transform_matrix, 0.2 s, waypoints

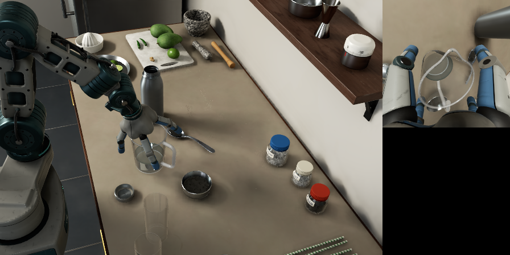R 453 185 111, 31 18 -93, 95 -13 29, 160, tips 0 -93 157, 93 0 157, 0 94 157, -94 0 157. Camera 245 -699 990, 27 69 -67, 94 -33 4
matrix: 0.065 0.947 0.313 0.453 0.975 -0.128 0.184 0.185 0.215 0.293 -0.932 0.111; gripper: 0.160; thumb: 0.000 -0.093 0.157; index: 0.093 0.000 0.157; middle: 0.000 0.094 0.157; ring: -0.094 0.000 0.157

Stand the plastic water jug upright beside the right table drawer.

matrix: 0.065 0.948 0.313 0.444 0.975 -0.127 0.183 0.180 0.213 0.293 -0.932 0.144; index: 0.094 0.000 0.157
